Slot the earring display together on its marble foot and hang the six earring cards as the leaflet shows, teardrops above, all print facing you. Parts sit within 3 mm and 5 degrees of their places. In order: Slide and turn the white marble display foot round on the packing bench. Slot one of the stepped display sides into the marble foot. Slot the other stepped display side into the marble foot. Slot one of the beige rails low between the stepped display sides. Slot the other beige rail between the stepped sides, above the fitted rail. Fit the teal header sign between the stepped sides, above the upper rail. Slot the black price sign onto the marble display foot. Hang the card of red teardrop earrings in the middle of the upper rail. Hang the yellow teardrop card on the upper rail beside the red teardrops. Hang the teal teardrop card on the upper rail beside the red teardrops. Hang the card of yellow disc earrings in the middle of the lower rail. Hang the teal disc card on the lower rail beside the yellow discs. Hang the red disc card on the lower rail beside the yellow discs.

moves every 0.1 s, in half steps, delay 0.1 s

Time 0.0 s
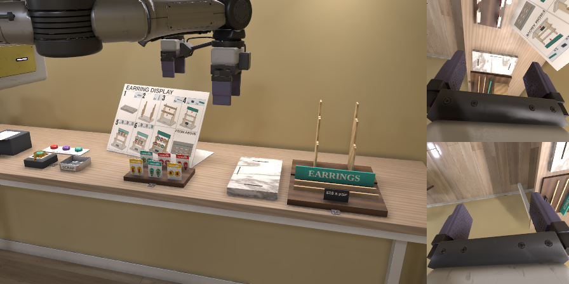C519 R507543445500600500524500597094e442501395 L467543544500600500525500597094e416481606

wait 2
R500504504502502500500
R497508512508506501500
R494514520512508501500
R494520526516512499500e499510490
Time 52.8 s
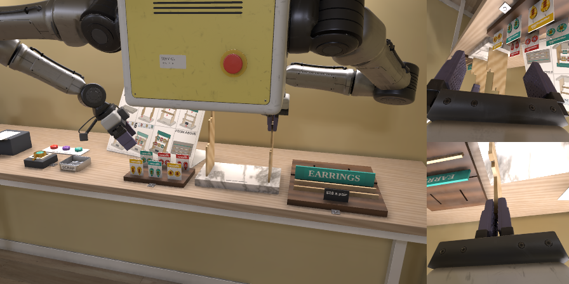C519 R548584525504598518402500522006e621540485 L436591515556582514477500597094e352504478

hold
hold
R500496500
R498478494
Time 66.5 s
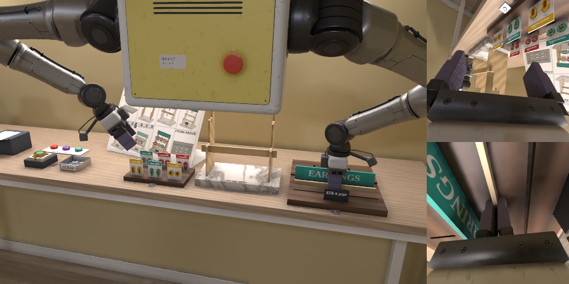C519 R597627507500600500475500403005e640535456 L436591514556582514477500597094e352504478

R484452495
R463436485e510474499
R441430479
R428432476
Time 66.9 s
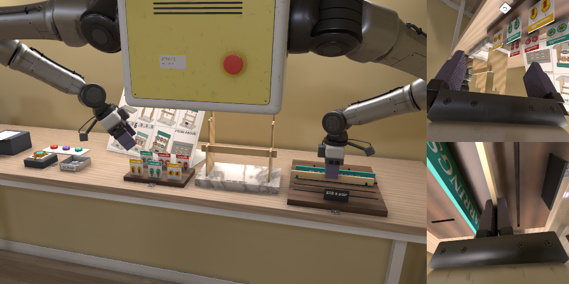C519 R593618506500600500475500403005e642531455 L436591514556582513477500597094e352504478

R419434480
R417436487
R416438499500498500500
R415438513
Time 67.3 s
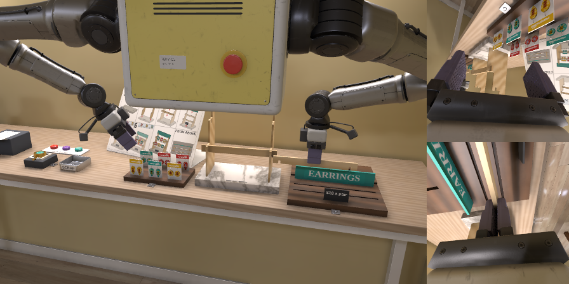C519 R575602502500600500475500403005e641530459 L436591514556582514477500597094e352504478

R418440528
R421440538498498500500e455492585
R422442542
R422442544
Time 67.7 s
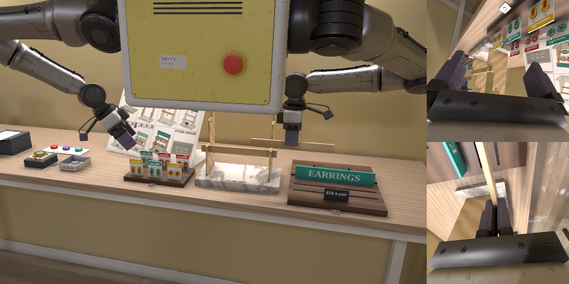C519 R558589508500600500476500403005e633530474 L436591514556582514477500597094e352504478

R422444546
R422444548500498502500
R422448552
R422454554
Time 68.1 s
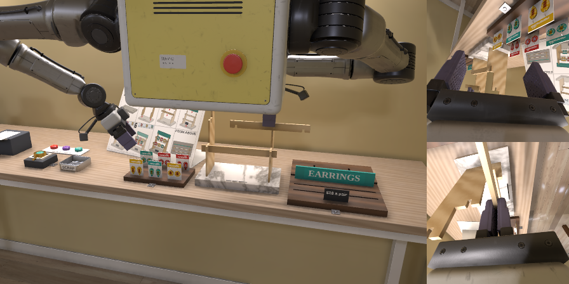C519 R541577518500600499477499403005e621528491 L436591515556582514477500597094e352504478

R423464556
R429478559502498500500
R444498548
R466516529
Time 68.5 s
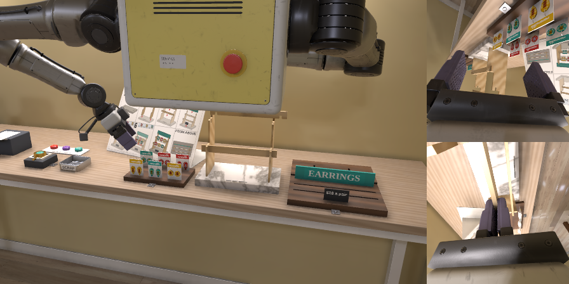C519 R526571530500600500478500402005e606525504 L436591515556582514477500597094e352504478

R485520513e481504509
R496512504
hold
hold
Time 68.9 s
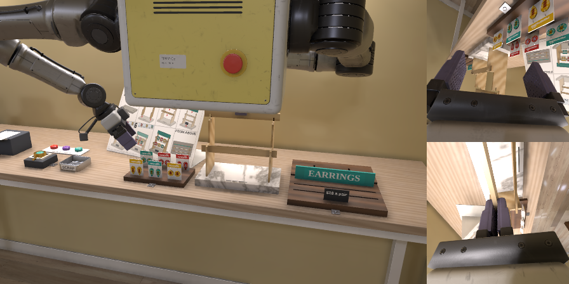C519 R523574532500600500478500402005e600526507 L436591515556582514477500597094e352504478

R500500500
R500504500
R500508500
R500514500
R500516500
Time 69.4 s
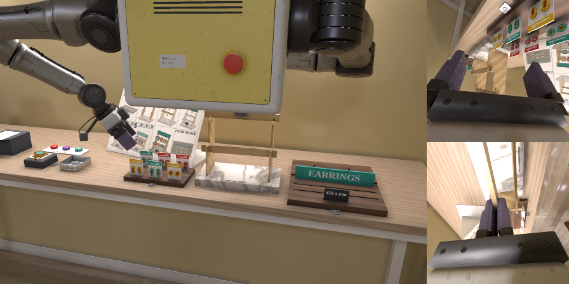C519 R522574532500600500478500402005e600526507 L436591515556582514477500597094e352504478

R500516500
R500518500
R500518500
R500518500
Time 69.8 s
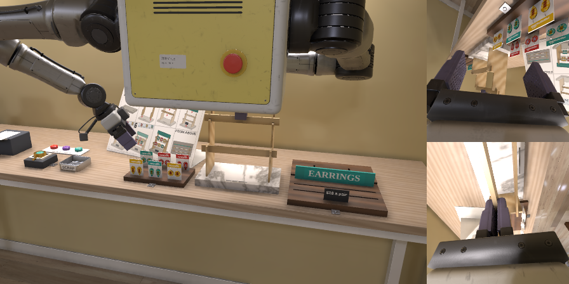C519 R522578532500600500478500402005e600528507 L436591514556582514477500597094e352504478

R500512500
R500506500
hold
hold
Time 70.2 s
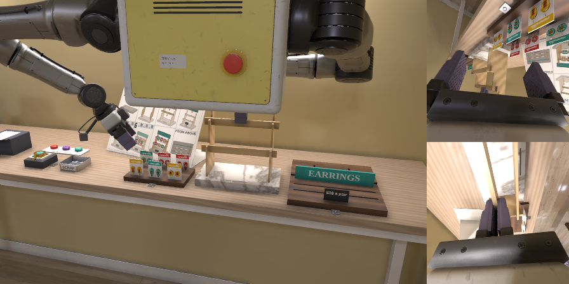C519 R522581532500600500478500402005e600530506 L436591514556582514477500597094e352504478

R500504500
R500508500500500500513
R500508500
hold
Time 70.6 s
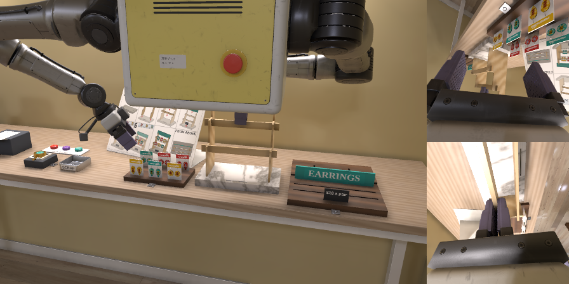C519 R522582532500600500478500402005e600530506 L436591514556582514477500597094e352504478

hold
hold
hold
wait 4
R500496500
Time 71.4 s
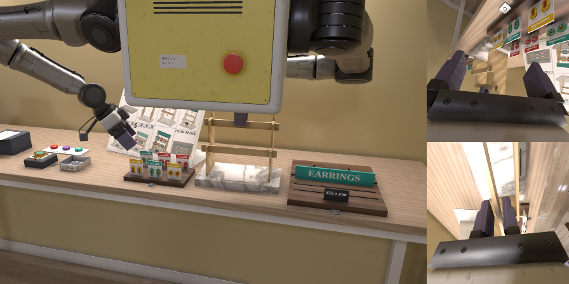C519 R522582532500600500478500402018e600530506 L436591514556582514477500597094e352504478

R502480500
R508464497
R531460486
R558468472500502500504
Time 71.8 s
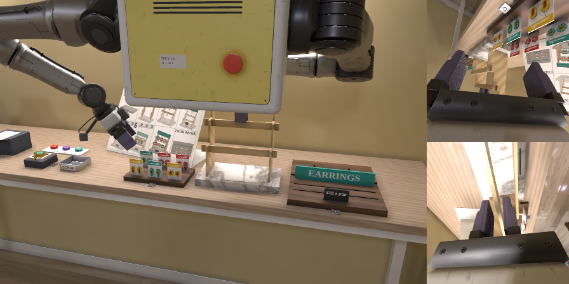C519 R523578532500600500478500402018e601528506 L436591515556582514477500597094e352504478

R583480464
R595492459
R603502464
R605510470498502500500e582482426
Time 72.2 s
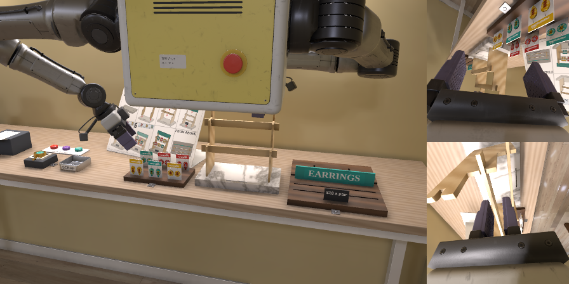C519 R536574526500600501477500403018e616525497 L436591515556582514477500597094e352504478

R604520478
R601532486
R597548490
R593558495500502498500
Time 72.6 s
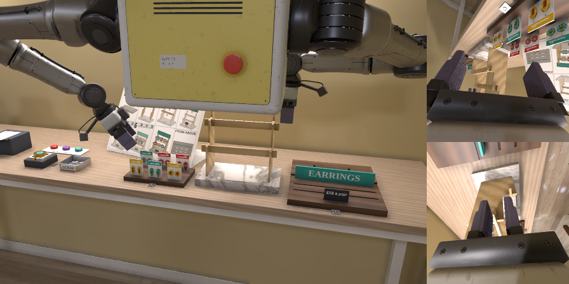C519 R560578520499600500476500403022e632523481 L436591515556582514477500597094e352504478

R589564495
R589566495500502500500
R587568495
R585570497
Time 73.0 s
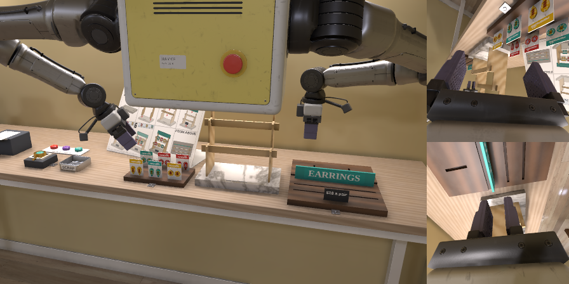C519 R579591519500600500475500403022e639525467 L436591514556582514477500597094e352504478

R578572498
R568574497
R546566498e501512488
R526552498
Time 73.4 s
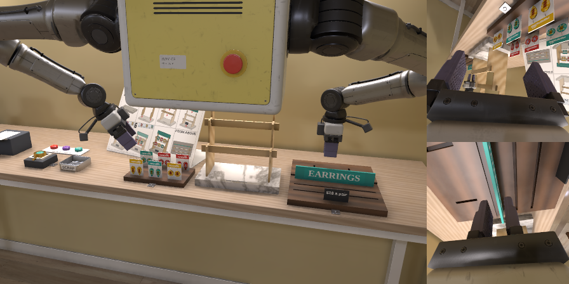C519 R596606518499600500475500403022e642528459 L436591514556582514477500597094e352504478

R512528501
hold
hold
hold
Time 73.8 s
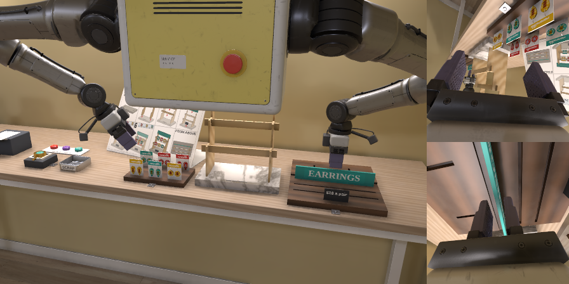C519 R600613518500600500475500403022e641529458 L436591515556582514477500597094e352504478

R498522500
R500542500
R498544500
R500530500
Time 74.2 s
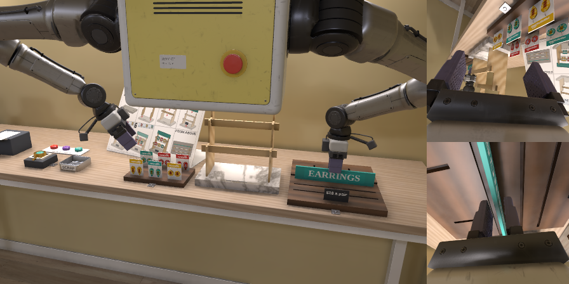C519 R599618518500600500475500403022e640532459 L436591514556582514477500597094e352504478

hold
R500504500
hold
R500500500500500500478
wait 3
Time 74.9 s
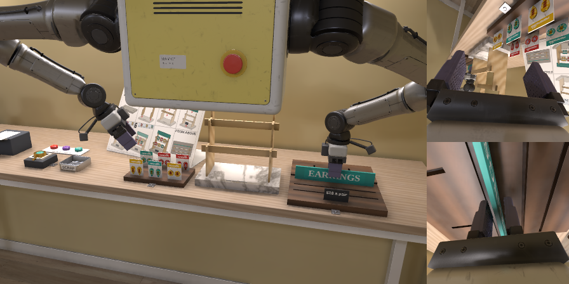C519 R599621518500600500475500403022e639534460 L436591514556582514477500597094e352504478

hold
hold
hold
hold
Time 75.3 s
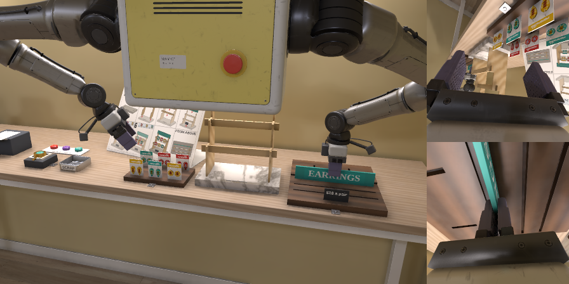C519 R599621518500600500475500403006e639534460 L436591515556582514477500597094e352504478

R500488502
R498468504
R489444515
R475424534
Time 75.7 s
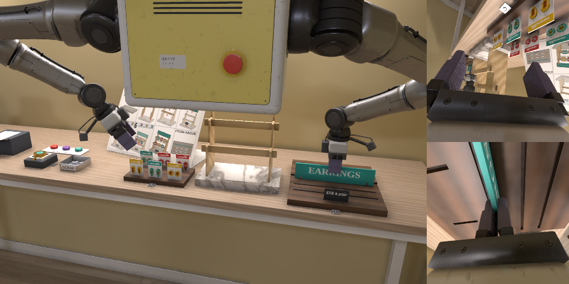C519 R599617518500600500475500403006e640532459 L436591514556582514477500597094e352504478

R462416549
R453416559e484476553
R447420560e479474561
R443422558
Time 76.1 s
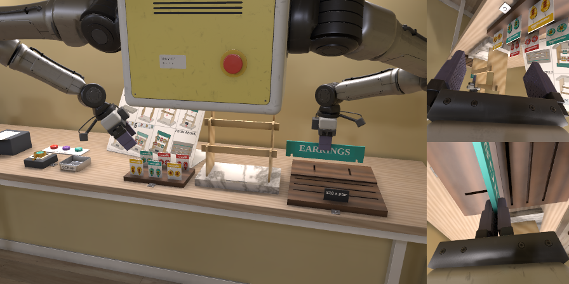C519 R591600529500600500475500403006e639528466 L436591514556582514477500597094e352504478

R436424551500498500500
R426426544
R421428538
R419426532
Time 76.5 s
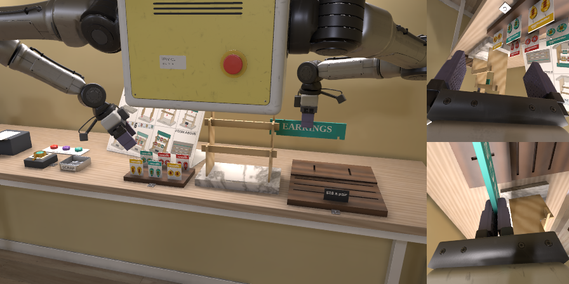C519 R579586538500600500476500403006e633523479 L436591514556582514477500597094e352504478

R418426528500498500500
R416428524e453468561
R412430517
R411432513
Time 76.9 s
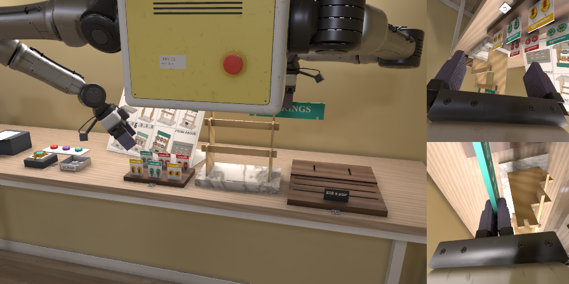C519 R559568545500600500477500403006e624518492 L436591515556582514477500597094e352504478

R407436505500498500500
R404440499
R402454490
R403470482
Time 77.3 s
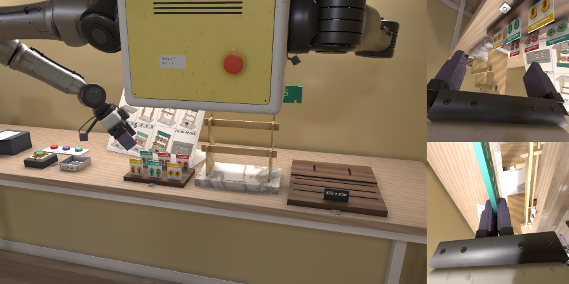C519 R540555545500600500478500403006e612513503 L436591515556582514477500597094e352504478

R419490480
R449512486e464504519
R477522492e485506507
hold
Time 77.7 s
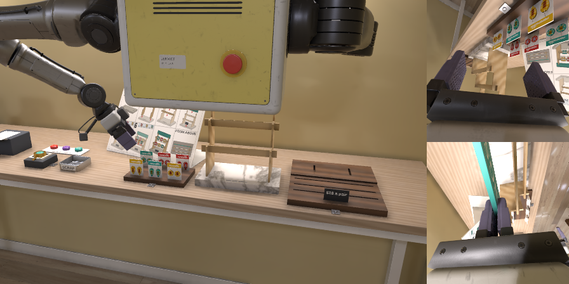C519 R525555542500600500478500403006e601512510 L436591515556582514477500597094e352504478

hold
hold
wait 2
R500504500
R500510500
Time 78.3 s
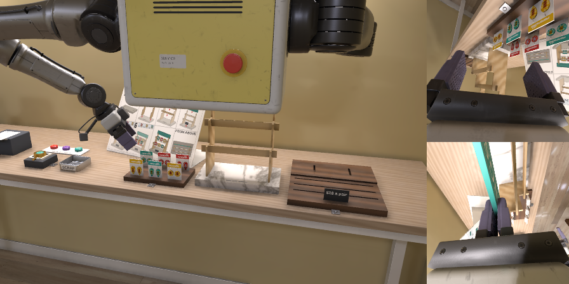C519 R525556542500600500478500403006e600512510 L436591514556582514477500597094e352504478

R500514500
R500516500
R500516500
R500518500
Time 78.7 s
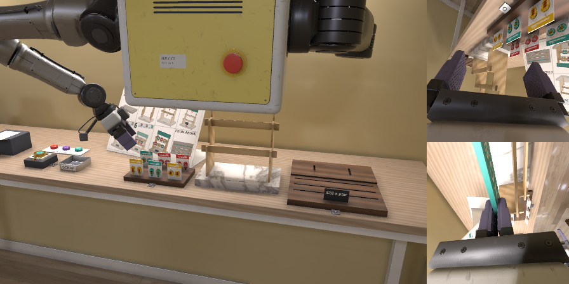C519 R525558542500600500478500403006e600514510 L436591514556582514477500597094e352504478

R500518500
R500516500
hold
R500502500
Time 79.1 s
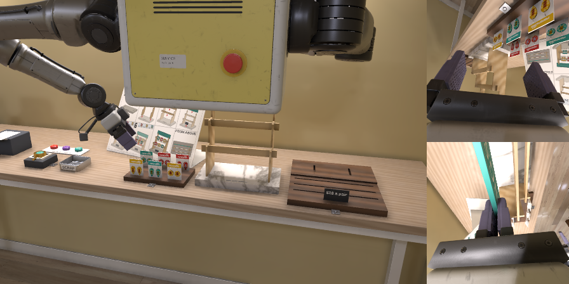C519 R525562542500600500478500403006e600516510 L436591514556582514477500597094e352504478

hold
hold
R500504500
R500508500500500500513
R500508500
